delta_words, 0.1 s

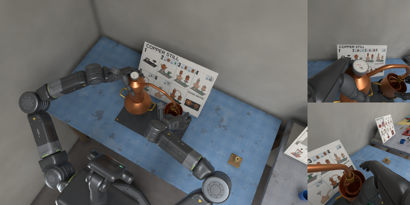R 102 1065 446, -6 77 64, 100 8 -1, 96, tips 15 -17 120, 22 110 122, 4 112 123, -13 112 119, -28 109 99. L -73 993 566, 60 74 -31, -37 -8 -92, 83, tips 14 4 125, 22 -96 125, 3 -94 125, -12 -92 122, -27 -91 109. Base. Camera 1294, 0 90 43, 100 0 0

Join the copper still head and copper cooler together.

R left 1 down 19 away 15 tipaway 0t500500500i500500500m500500500r500500500 L left 1 up 38 tipaway 0 close 16t503458500i499529499m501514498r500505500l500502501 B500500500
